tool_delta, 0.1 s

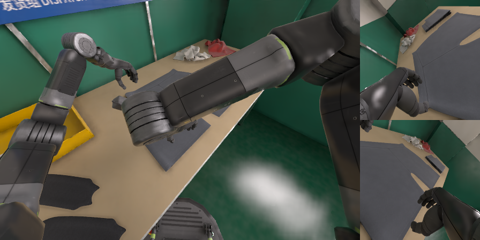R -12 346 221, 0 100 1, 49 -1 87, 50, tips 15 15 124, 21 79 125, 4 80 126, -12 80 122, -28 82 109. L -248 344 501, 0 100 0, -58 0 -82, 50, tips 15 -15 124, 21 -79 125, 4 -79 125, -12 -80 122, -28 -82 109. Base. Head 3 42. Camera 455, -1 78 62, 100 1 0

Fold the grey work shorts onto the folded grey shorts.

R512471530500500506501t500500500i500500500m500500499r500500500l500500500 L483494530500500508500t500500500i500500500m500500500r500500500l500499500 B500500500
